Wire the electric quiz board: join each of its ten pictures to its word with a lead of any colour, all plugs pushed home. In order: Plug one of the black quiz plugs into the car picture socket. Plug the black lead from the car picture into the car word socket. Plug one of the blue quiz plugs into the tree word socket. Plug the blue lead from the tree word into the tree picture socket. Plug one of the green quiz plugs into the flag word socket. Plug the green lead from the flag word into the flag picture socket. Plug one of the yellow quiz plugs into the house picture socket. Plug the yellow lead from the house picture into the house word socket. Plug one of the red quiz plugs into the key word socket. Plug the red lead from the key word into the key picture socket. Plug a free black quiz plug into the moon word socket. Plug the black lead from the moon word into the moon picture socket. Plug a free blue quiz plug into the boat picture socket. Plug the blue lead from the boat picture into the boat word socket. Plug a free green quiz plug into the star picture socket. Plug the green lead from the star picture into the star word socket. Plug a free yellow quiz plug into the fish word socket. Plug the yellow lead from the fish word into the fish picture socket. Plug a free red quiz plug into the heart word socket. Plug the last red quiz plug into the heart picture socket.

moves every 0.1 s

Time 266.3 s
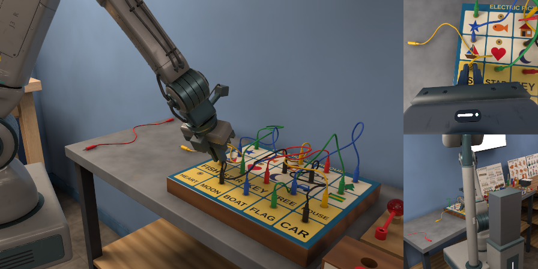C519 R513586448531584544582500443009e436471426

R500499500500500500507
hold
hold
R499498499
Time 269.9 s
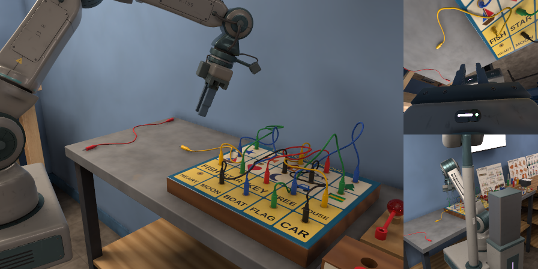C519 R500562466462592493517500402024e438483454

R496512515499516509500
R496512515500516509500
R496513515501516510500
R496513515501516510500
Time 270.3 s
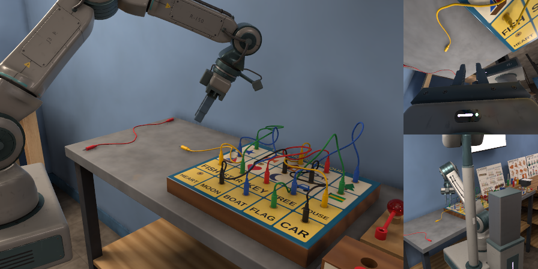C519 R498567473449586503493500400024e444489457

R496512515501516509500
R496512515502515509500
R496513515503516509500
R497513515503516509500
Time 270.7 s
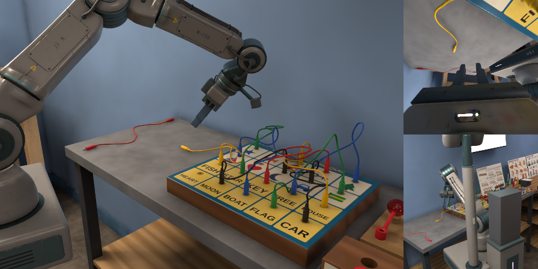C519 R496573479441579518471500404024e449493458

R496512515503516509500
R497512514504516509500
R497513514505516508500
R497514514505516508500e507507501
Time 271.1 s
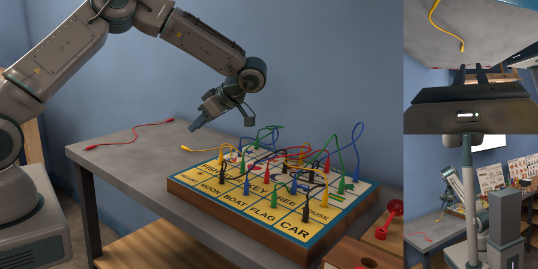C519 R495578485438569537449500414024e453497458

R497515513506516508500e506507501
R497515512506515507500
R497515511505513506500
R497514510504511505500
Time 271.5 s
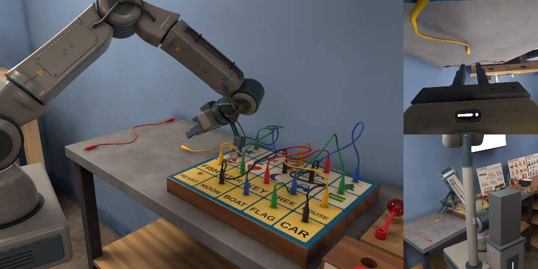C519 R493585490441560554433500426024e456499458

R498510508503507503500
R499506505502504501500
hold
hold
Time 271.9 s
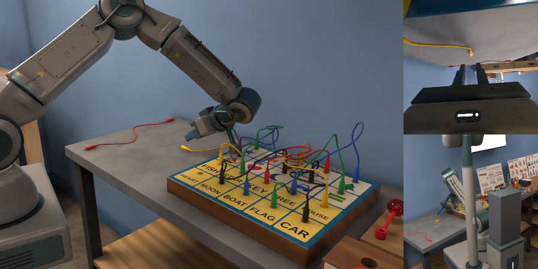C519 R493587492443557558429500430024e456500458

R500500500
hold
R499501500
R497504502
R494508505
R491513508
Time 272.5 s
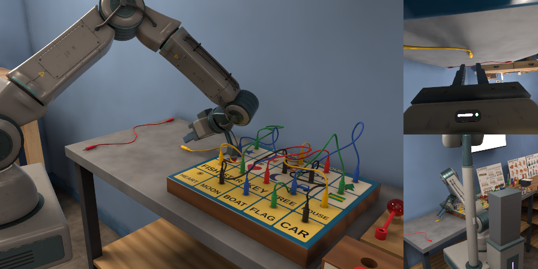C519 R491590494443557558429500430024e456501459

R489517510
R491518507
R495515504
R499510501
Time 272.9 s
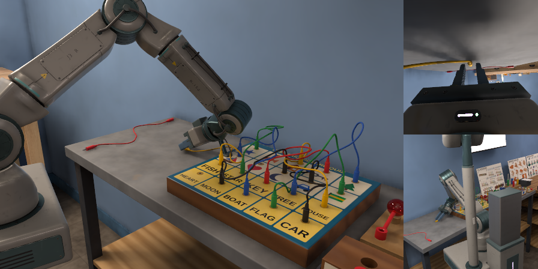C519 R488596496443557558429500430024e456503461

R500507501
R500504500
hold
hold
R500502500500500500476
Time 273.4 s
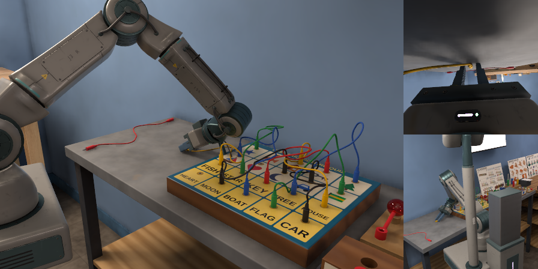C519 R488597496442557559429500430024e457504461

hold
hold
hold
R501499501499500499500
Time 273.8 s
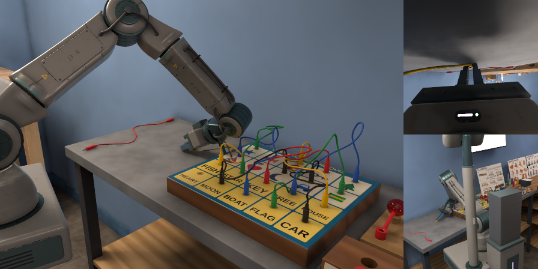C519 R488597496442557558429500430010e457504461

R500495501
R501485500497499497500e488488502
R504472498494498494500e481480502
R510462495491497490500e476474499
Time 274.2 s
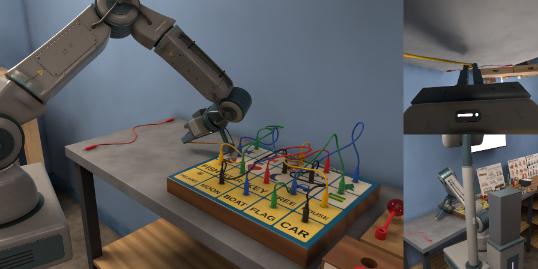C519 R489589496445564554430500428010e453500462

R517456491488496488500e475474496
R522453487487496487500e477478495
R525452486487496486500
R526453485487496486500
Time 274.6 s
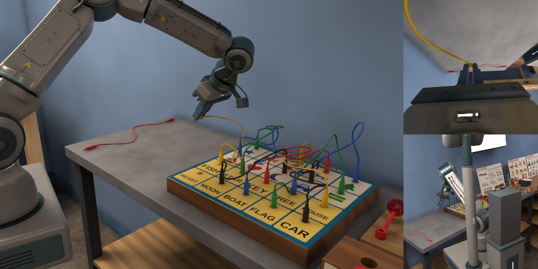C519 R499569491457582537435501424010e443490460

R528455485487496486500
R531463483487496486500
R535474481488495485500
R539485478488495485500
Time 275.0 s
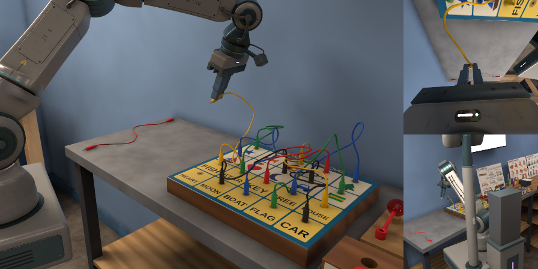C519 R513555484475595519440500420010e441487458

R543492476488496485500e511511505
R544496475488496485500e512513506
R545498475489496484500e512512504
R544499474489496484500e511511503
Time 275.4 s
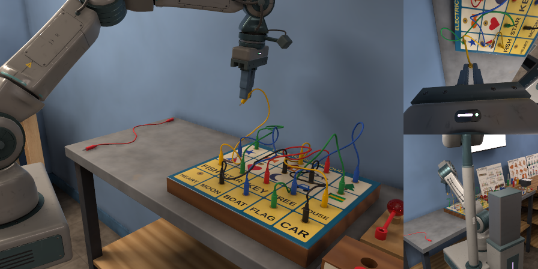C519 R532553474496600502445500417010e447492460

R543500475489496484500e509510503
R539505478490495483500e504508506
R533513481490495483500
R524524486490496483500
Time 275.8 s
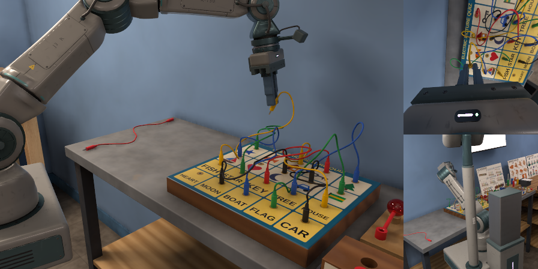C519 R547556465520597488451500413010e449496462

R516535491490496483500
R509539495490496483500
R504536498491496483500
R500531500493496486500
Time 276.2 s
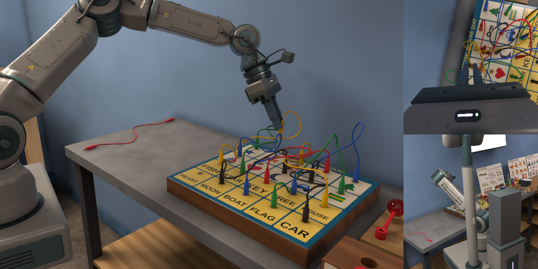C519 R551571463544587479456500410010e441499471

R497526500494497489500
R497521500496498493500
R498515500
R500509500
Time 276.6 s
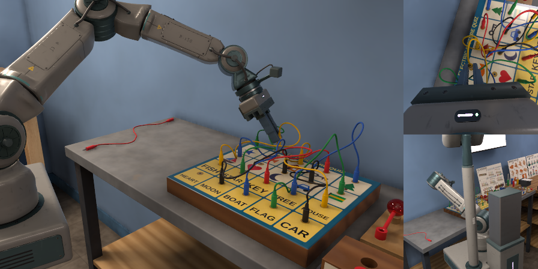C519 R550578463552582476458500409010e437502477

hold
hold
hold
R499502500501500501500
R499505501501500502500
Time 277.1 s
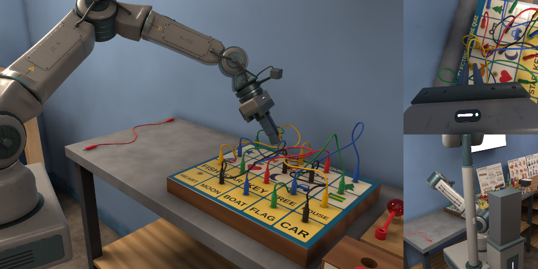C519 R550579464551583477458500409010e438502477

R499506500501500502500
R499506500501500502500
R499506500
R500505500
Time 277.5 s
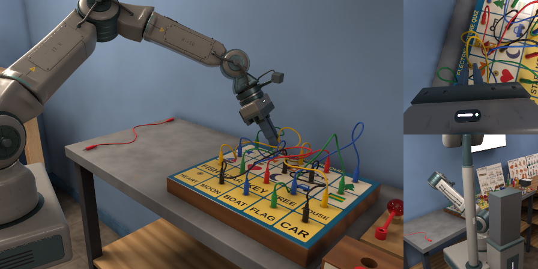C519 R550581464549584477458500409010e439502476

R500503500
hold
hold
R500505500
R499509501
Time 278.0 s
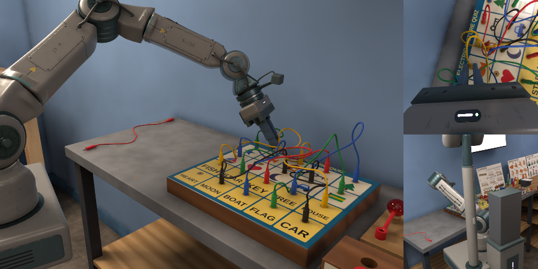C519 R550582463549584477458500409010e439503476

R499512501
R500512501
hold
hold
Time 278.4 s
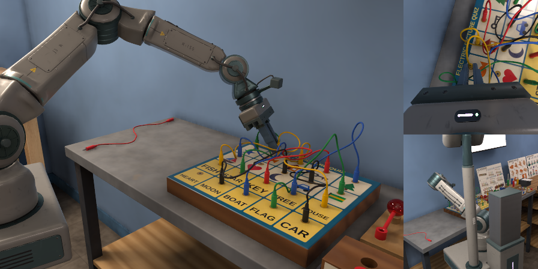C519 R550585464550584477458500409010e440504477

R500502501e501503502
R500500501
hold
R500499500
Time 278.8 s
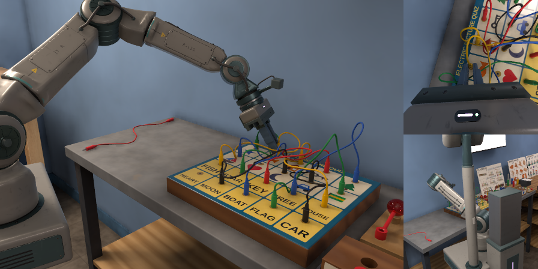C519 R550585464549584477458500409010e440505478

hold
hold
R500499500500500500510
R500499500500500500506
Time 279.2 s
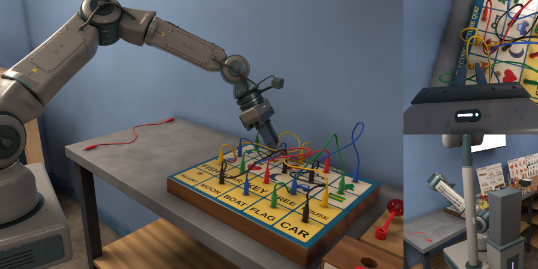C519 R550584464549584477458500409020e440504477

hold
hold
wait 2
R498498501
R495493502
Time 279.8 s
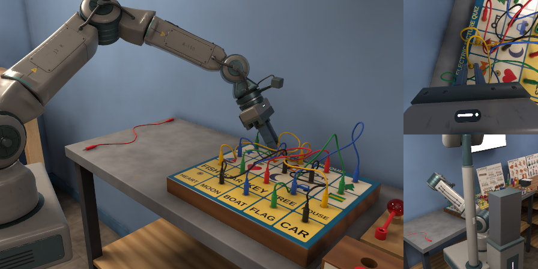C519 R550584464549584477458500409016e439504477

R492486504501500501500
R488479506502500503500
R488474505503500506500
R491469504505500511500
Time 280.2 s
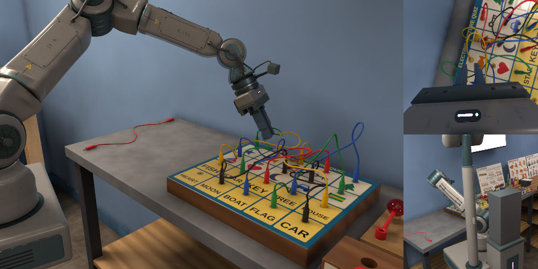C519 R545574466543588480458500409016e436499475

R495466502507500514500
R497463501508500515500
R498462500508500516500
R499462500508500516500
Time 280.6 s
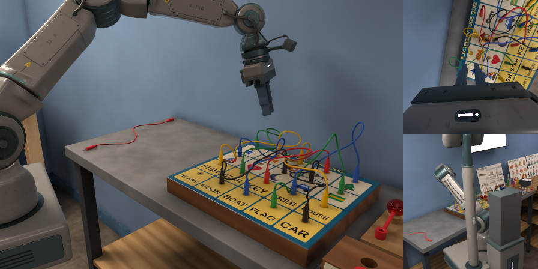C519 R544559467522597490458500409016e442493465

R500466500507500515500
R499472500506500512500
R499482500504500508500
R500492499502500504500
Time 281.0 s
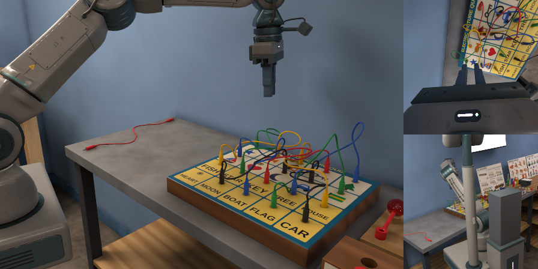C519 R543549467508600496458500409016e452494457

hold
R500501501
hold
R500500500
R499500500500500500508
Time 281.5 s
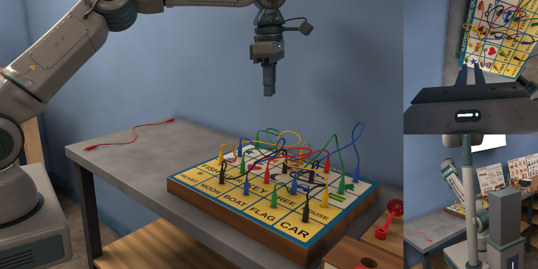C519 R544549467507600497458500409016e453495456

R493501502501498501500
R485501505502496503500
R472502509502492506500e484489504
R461503511503489509500e478486504
